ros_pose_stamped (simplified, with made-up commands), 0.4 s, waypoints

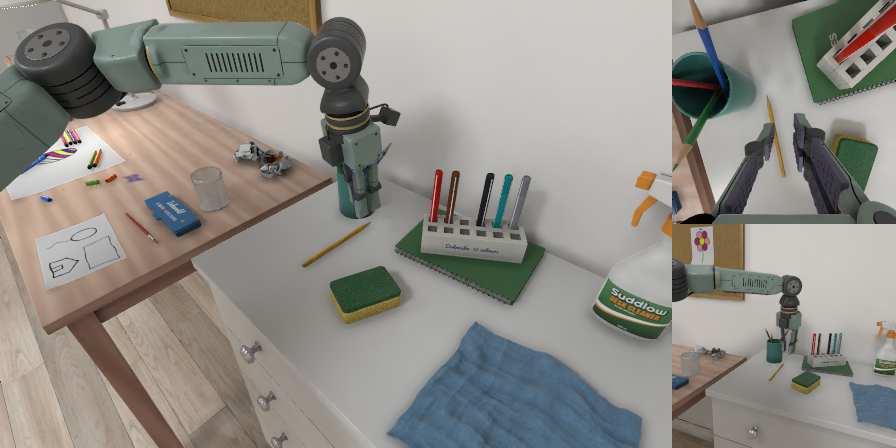R 528 -569 97, 13 -11 -99, -83 -56 -5, 24. Camera -19 -568 461, 79 7 -61, 4 -100 -5
pose: {position: {x: 0.5281, y: -0.5687, z: 0.0969}, orientation: {x: 0.879, y: -0.469, z: 0.083, w: 0.017}}
gripper: {position: 0.0238}

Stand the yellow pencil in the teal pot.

pose: {position: {x: 0.5485, y: -0.5579, z: 0.0561}, orientation: {x: 0.922, y: -0.386, z: 0.018, w: -0.028}}
